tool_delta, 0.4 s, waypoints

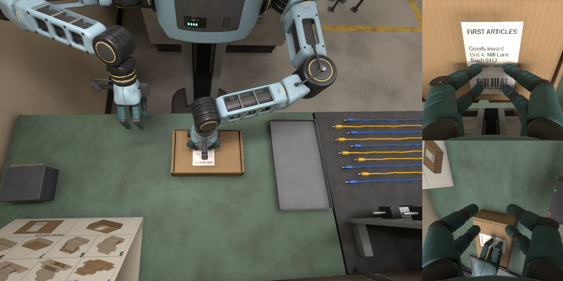R -186 588 257, 1 92 -39, -2 39 92, 40, tips 19 -28 131, 19 28 131, -19 28 131, -19 -28 131. L 18 705 223, 0 100 -4, -100 0 -1, 30, tips 19 23 131, 19 -23 131, -19 -23 131, -19 23 131. Base. Camera 795, 6 95 31, 100 -6 0

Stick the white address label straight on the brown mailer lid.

R500499501i500500500r500500500 L505475456497502500510t500505500i500495500m500494500r500506500 B500500500
